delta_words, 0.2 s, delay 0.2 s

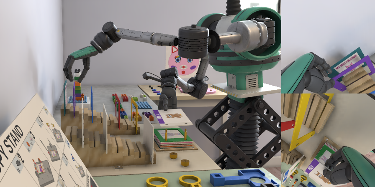R 100 287 1257, 1 11 -99, -15 98 11, 0, tips 16 41 124, 20 55 125, 5 53 125, -12 51 122, -27 51 109. L -242 164 1240, -17 99 -3, 97 17 16, 15, tips 15 -32 124, 21 -62 125, 4 -62 125, -12 -62 122, -28 -64 109. Base. Camera 391, 0 17 98, 100 -1 0

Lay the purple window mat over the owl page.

R up 1 tipaway 0 open 1t501515494i500490496m500497499r500499500l500500500 L left 4 down 2 tipleft 1t500499500r500500500l500500500 B500500500
